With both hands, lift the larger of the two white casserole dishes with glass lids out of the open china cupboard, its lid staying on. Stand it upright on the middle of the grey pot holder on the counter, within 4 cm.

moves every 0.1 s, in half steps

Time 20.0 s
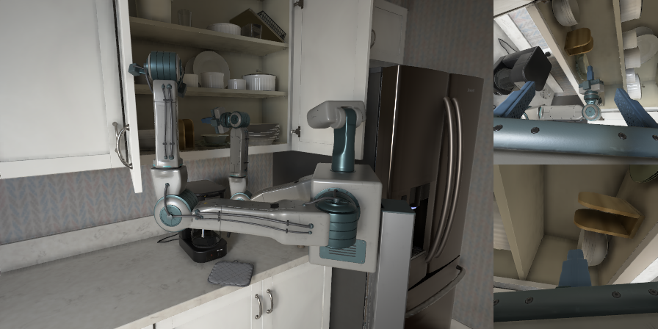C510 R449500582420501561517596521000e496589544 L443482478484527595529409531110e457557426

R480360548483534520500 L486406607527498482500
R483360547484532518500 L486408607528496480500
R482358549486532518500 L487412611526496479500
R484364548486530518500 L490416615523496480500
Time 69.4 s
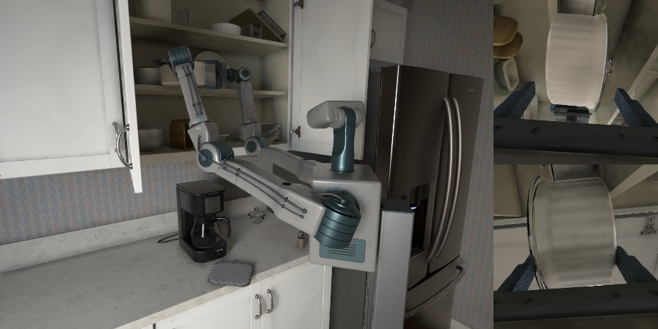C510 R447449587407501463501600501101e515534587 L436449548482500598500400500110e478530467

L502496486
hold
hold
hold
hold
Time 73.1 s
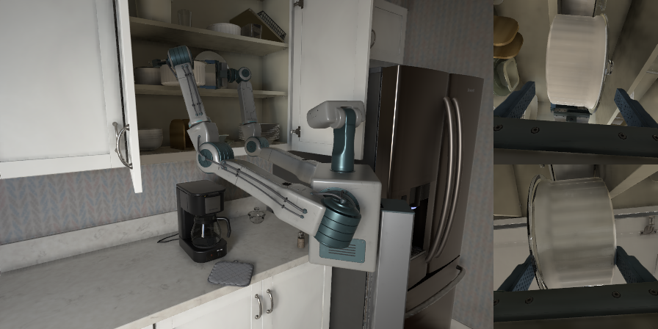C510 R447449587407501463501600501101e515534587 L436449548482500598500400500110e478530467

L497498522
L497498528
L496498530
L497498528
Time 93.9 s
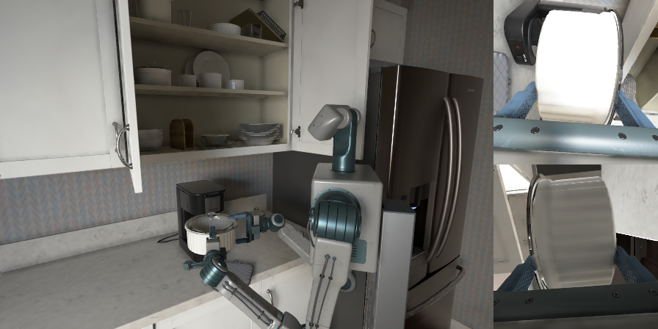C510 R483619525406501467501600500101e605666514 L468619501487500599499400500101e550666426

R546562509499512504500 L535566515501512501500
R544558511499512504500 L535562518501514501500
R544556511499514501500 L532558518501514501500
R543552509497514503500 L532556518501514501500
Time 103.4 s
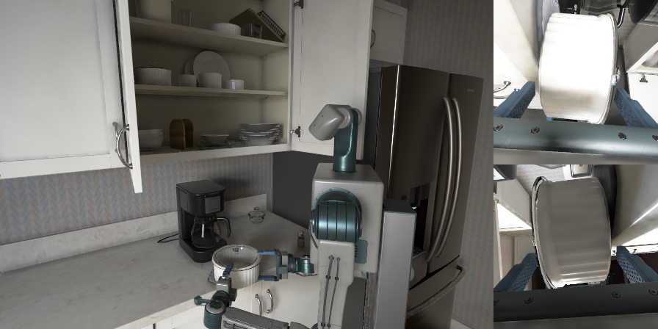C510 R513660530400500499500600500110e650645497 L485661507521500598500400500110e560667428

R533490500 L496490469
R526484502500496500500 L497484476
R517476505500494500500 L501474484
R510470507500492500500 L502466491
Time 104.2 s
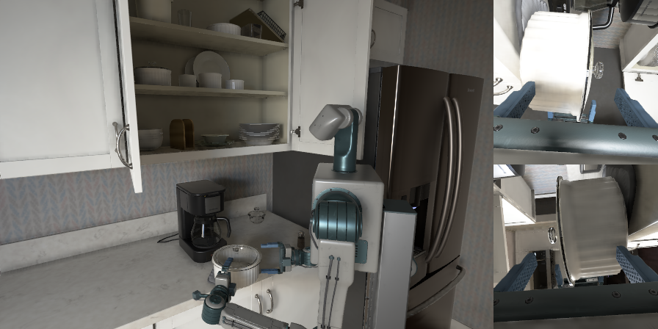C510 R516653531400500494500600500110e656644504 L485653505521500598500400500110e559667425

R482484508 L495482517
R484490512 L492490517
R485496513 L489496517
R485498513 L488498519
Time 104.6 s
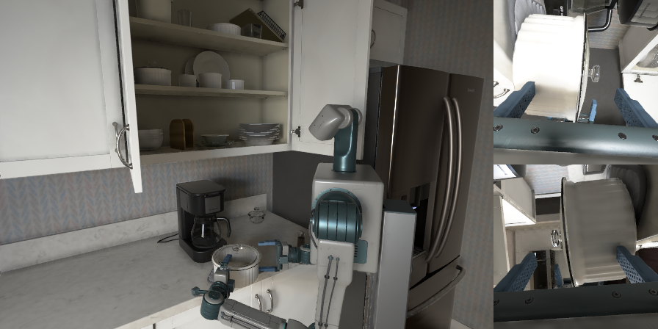C510 R513651533400500494500600500110e654646507 L483651508521500598500400500110e557667428

R485498513 L488498519
R485498513 L489498517
R486498512 L491498516
R486498509 L494498513
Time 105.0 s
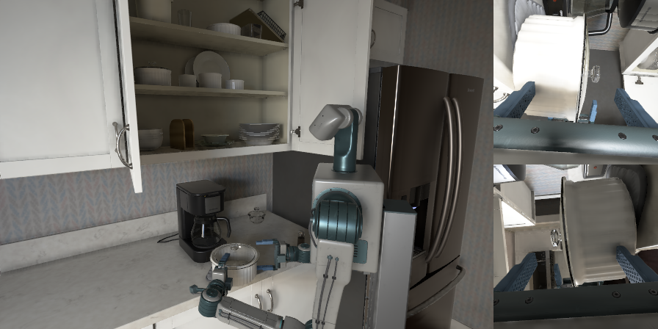C510 R511651535400501494501600500110e652648511 L481651510521500598501400500110e555666431

hold
hold
L503498503
hold
hold
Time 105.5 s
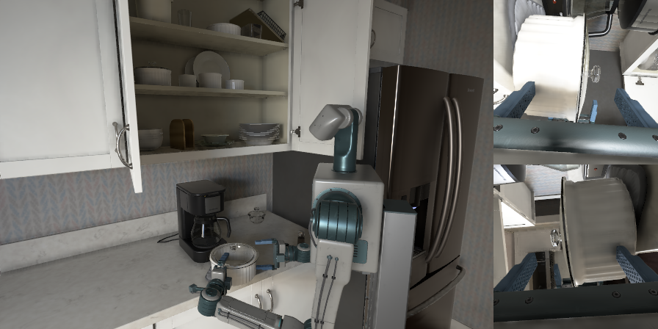C510 R510651536400501494501600500110e651649512 L480651511520501598501400500110e554666432

R515488498496498502500
R534480496493494499500 L503498500
R550478486484488494500 L501498493
R555482475475480488500 L501498487
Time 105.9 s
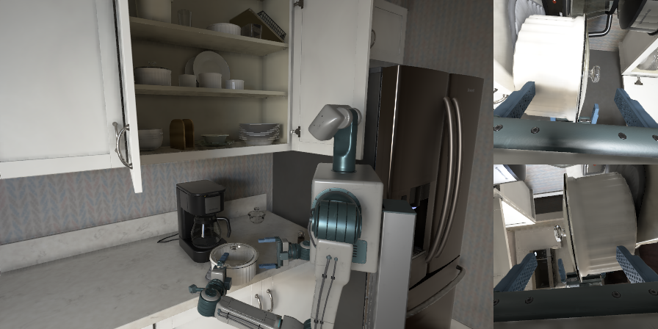C510 R515649535401502490503600495110e656646516 L480651511521500598500400500110e554666432

R556488465468476484500 L501496484
R553490459467474480500 L499496483
R551494459466474477500 L499498486
R549494461468476476500 L499498489
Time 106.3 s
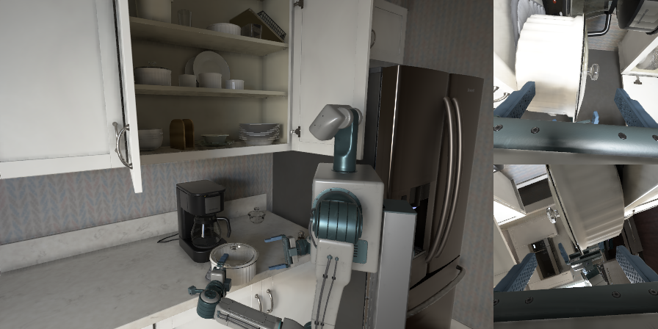C510 R524648529404510475516596478110e665640525 L480651508521500598500400500110e554666429

R541494461468476476500
R527490462468476476460
R496480463467472480460 L501498499
R463470466467470483460
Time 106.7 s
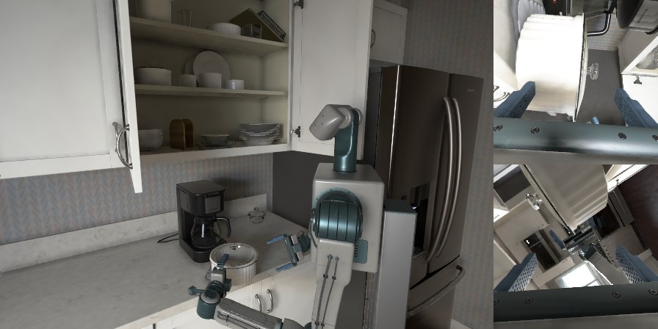C510 R527646523410516459532587464097e667638534 L480651508521500598500400500110e554666428

R435460470468468484460
R418452474471466484480
R411444476474466481500
R413440480478466477500
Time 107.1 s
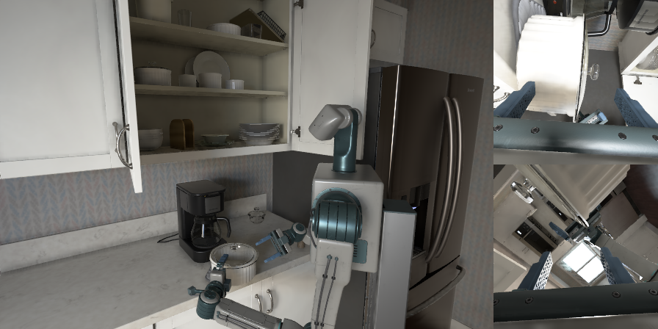C510 R514638519422515440548577457067e647653540 L480651508521500598500400500110e554666428

R417440487480470471500
R425448494486474465500
R435468503488478459500
R445490510492482458500
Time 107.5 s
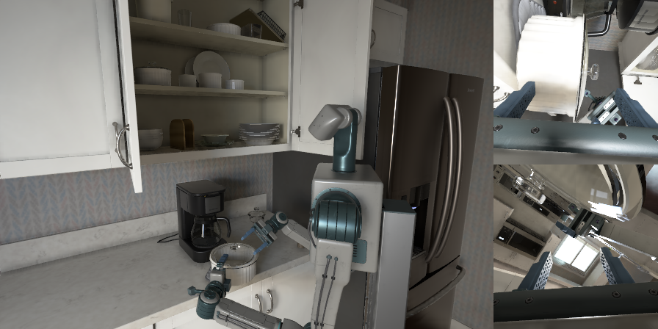C510 R501631518436524427568561460067e617664547 L480651508521500598500400500110e554666428

R454508518495486455500
R459514522495488455500
R463516526496490453500
R464514527499492453500
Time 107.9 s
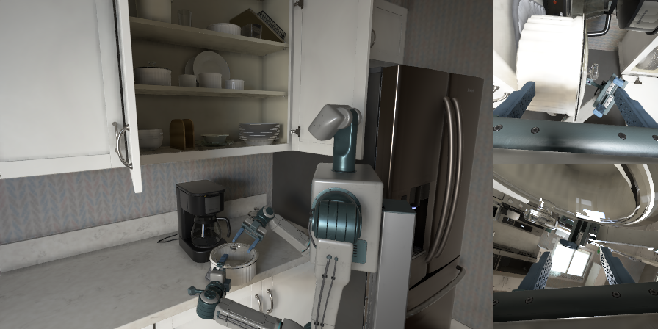C510 R494634522449537422584540464067e598665552 L480651508521500598500400500110e554666428

R467510530501494452500
R469504531502496453500
R472500534502498453500
R475494537504498455500
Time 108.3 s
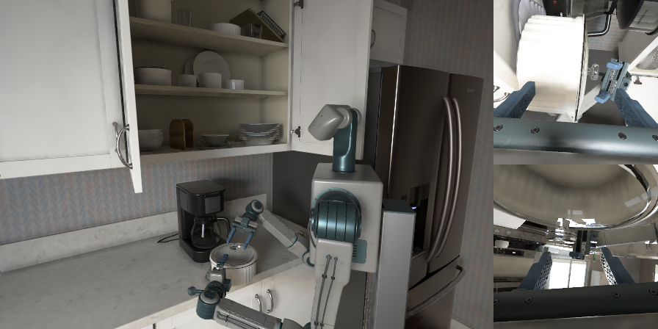C510 R488635527463550422593516466067e582663557 L480651508521500598500400500110e554666428

R479494532504500460500
R484494526504500469500
R492506515503500481500
R497518503
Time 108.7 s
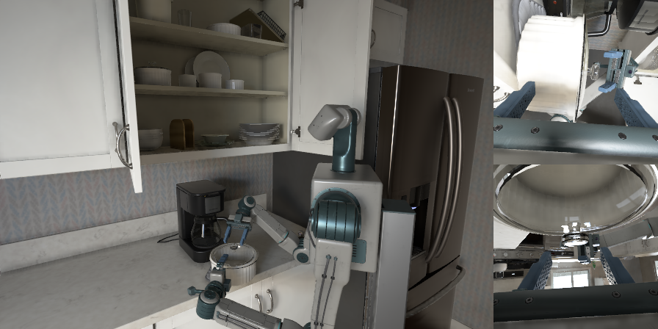C510 R486635532472557422594501466067e571660560 L480651508521500598500400500110e554666428

R500528497
R503530494
R501528496
R501524496
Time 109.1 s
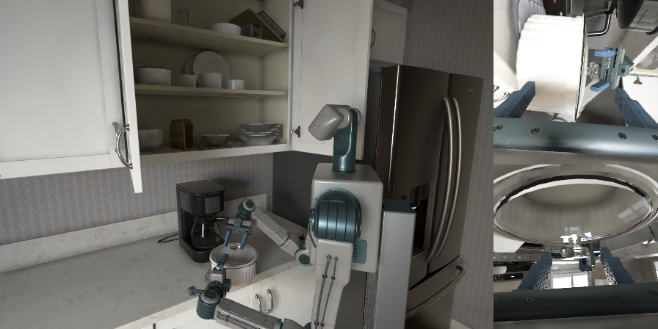C510 R486641531472557423594500467067e573661558 L480651508521500598500400500110e554666428

R500518497
R501510499
R501504499
hold
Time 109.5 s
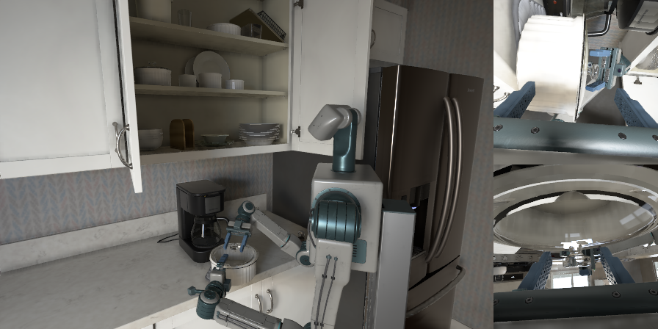C510 R485643531472557423594500467067e574661557 L480651508521500598500400500110e554666428

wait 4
R501498501
hold
hold
hold
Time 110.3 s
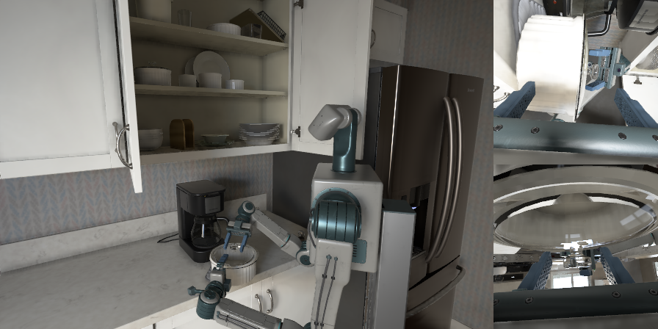C510 R485643532472557423594500467067e574661557 L480651508521500598500400500110e554666428

hold
R501498499500500500460
R501498499500500500460
R501498499500500500460
hold
R501498499500500500460
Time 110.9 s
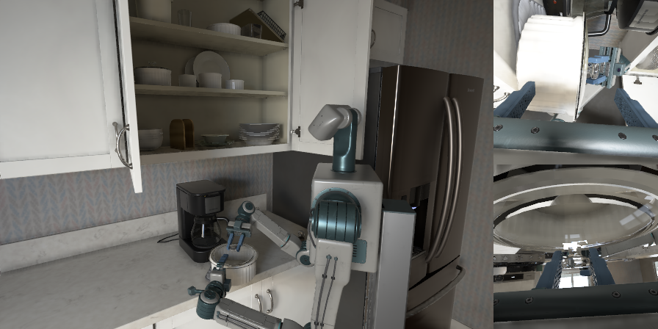C510 R485643532472557423594500467035e574661557 L480651508521500598500400500110e554666428

R501498499500500500464
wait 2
R503498497
R504500496
R504502496500502500500
R503502497500506500500
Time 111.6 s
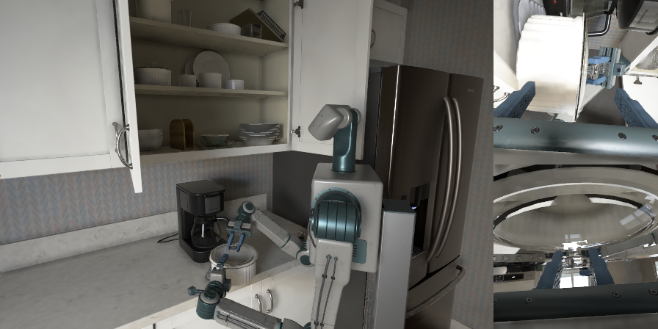C510 R485643531472557423594500466035e574661557 L480651508521500598500400500110e554666428

R503504497500512500500
R500504497501518499500
R499504499501524499500
R497504500501530499500
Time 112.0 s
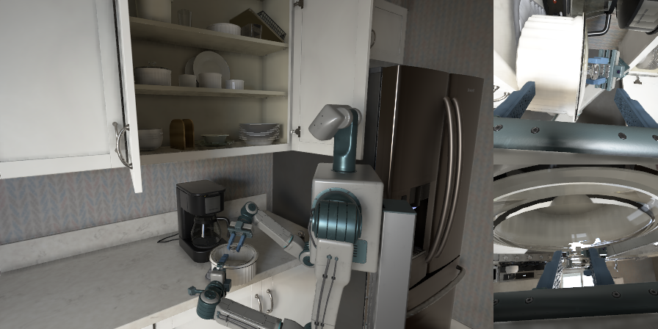C510 R485643531464557426590500457035e577662557 L480651508521500598500400500110e554666428

R499504501501536499500
R499504501501538499500
R499504501501538499500
R499504501501538499500
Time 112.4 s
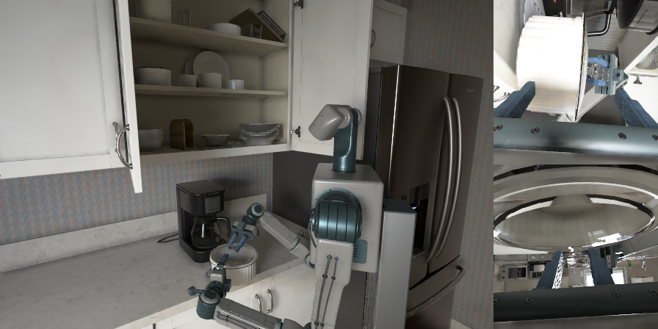C510 R485643532450557435579500439035e584664554 L480651508521500598500400500110e554666428

R499504501501538499500
R499504501501538499500
R499504501500536497500
R499504501500536497500
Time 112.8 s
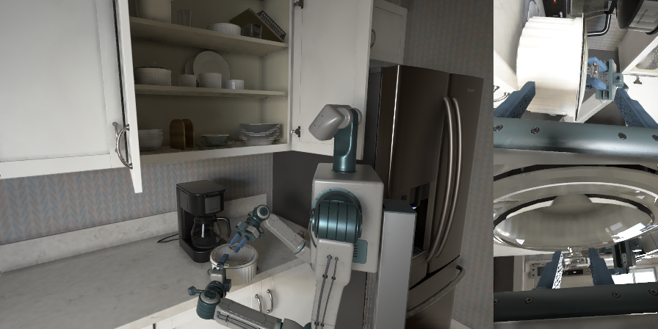C510 R484643532437557447565500424035e589666548 L480651508521500598500400500110e554666428

R499504501500538497500
R499504501499538499500
R499504501499538499500
R499504501499538499500
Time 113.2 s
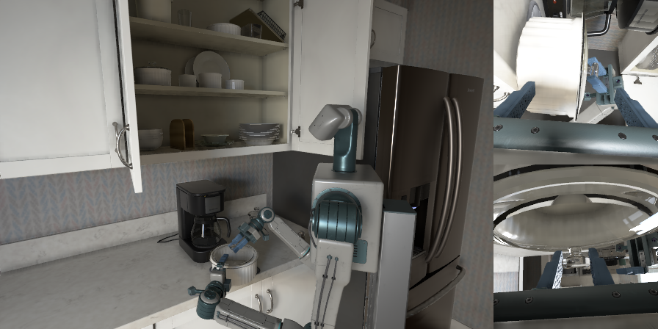C510 R484643533427557461547500412035e592667536 L480651508521500598500400500110e554666428

R500504500499536499500
R500504500499532499500
R500504500499526499500
R500504500499520499500
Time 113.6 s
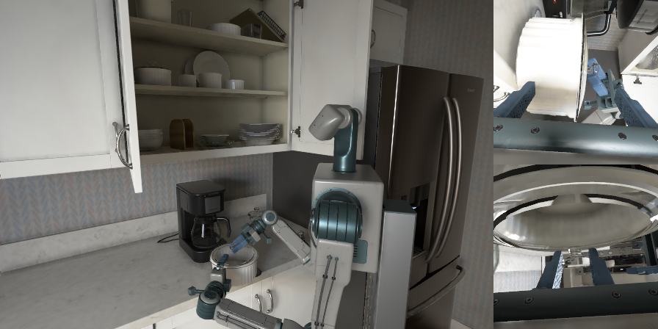C510 R484643533422557475531500405035e593667522 L480651508521500598500400500110e554666428

R500504500499514499500
hold
hold
hold
hold
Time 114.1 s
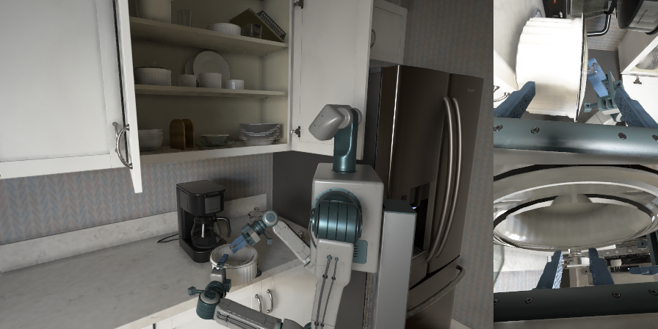C510 R484643533421557478527500404035e593667516 L480651508521500598500400500110e554666428

R503504500499502499525
hold
hold
hold
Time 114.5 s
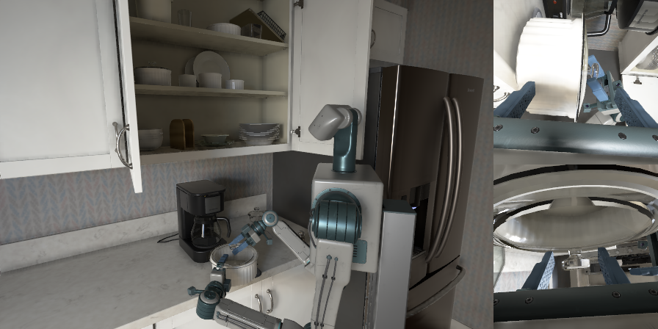C510 R484643533421557478526500404060e593667516 L480651508521500598500400500110e554666428

hold
R501500499
R501498499
R500494500
R503486500
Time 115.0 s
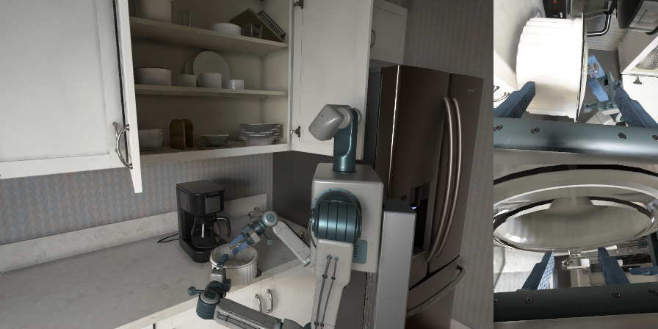C510 R484643533421557478526500404060e593667516 L480651508521500598500400500110e554666428

R504470501
R509458505503498500500
R512452516506498500500
R517462537510496501460
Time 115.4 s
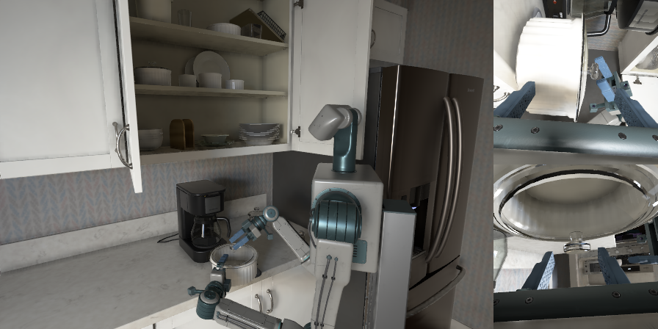C510 R485637534421558479527501404060e589667519 L480651508521500598500400500110e554666428

R521478566516496501460
R527496592521494500460
R530508609526492502500
R532514616528492502500
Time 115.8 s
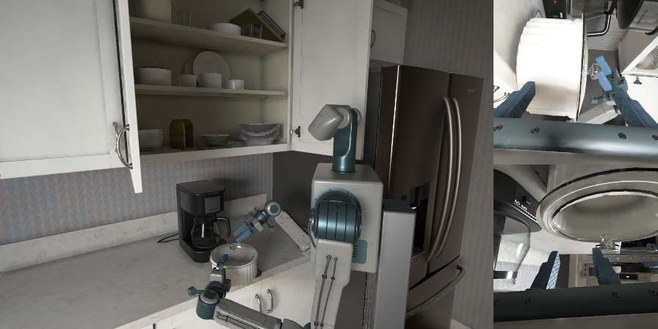C510 R489637549422560483530513406034e596666548 L480651508521500598500400500110e554666428

R534518617531492501460
R530522609528494502477
R529532599524496500500
R523552581517502496500
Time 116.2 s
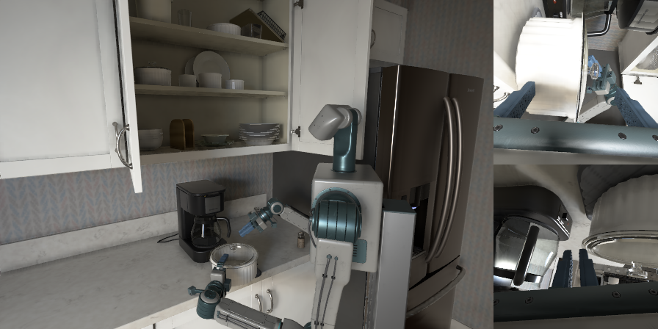C510 R493641568422562489534527410000e613652581 L480651508521500598500400500110e554666428

R518576560508510494500
R515594540501516493500
R510600525497518494500
R508592515497514494500
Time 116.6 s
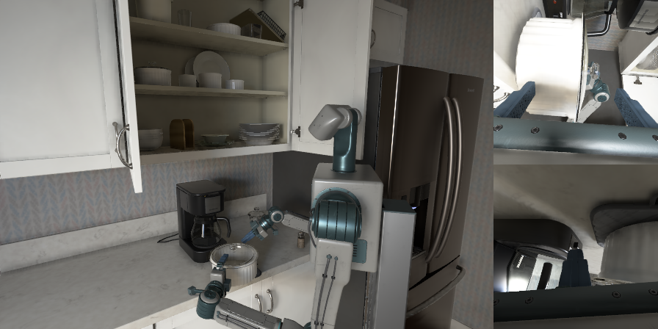C510 R495656575424564496527527408000e623649582 L480651508521500598500400500110e554666428

R506580508498510496500
R506560503
R503544500
R503526497
